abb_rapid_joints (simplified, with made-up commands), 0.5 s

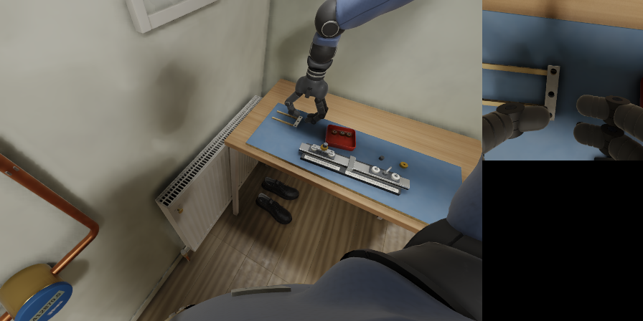R joints -44 137 20 112 -47 18 -81, 705 -429 59, -1 0 -100, -69 -72 1, 24, tips 0 -24 158, 15 23 160, -15 22 160. Torso joints 536. Base. Camera 143 -15 606, 60 -17 -79, -26 -96 1
MoveAbsJ [-43.9,137.2,20.4,111.8,-47.0,18.3,-80.6], v10, fine, tool0;
g_MoveTo 24.4;
Set_thumb [0.0,-24.2,158.4];
Set_index [15.2,22.9,160.0];
Set_middle [-15.2,22.5,159.6];
Set_torso [535.7];
Set_base [0.0,0.0,0.0];

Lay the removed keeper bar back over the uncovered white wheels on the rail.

MoveAbsJ [-46.9,135.8,25.0,110.2,-49.8,16.9,-78.4], v40, fine, tool0;
g_MoveTo 24.3;
Set_thumb [0.0,-24.5,158.5];
Set_index [15.2,22.7,159.9];
Set_middle [-15.2,22.6,159.5];
Set_base [0.1,0.1,0.0];
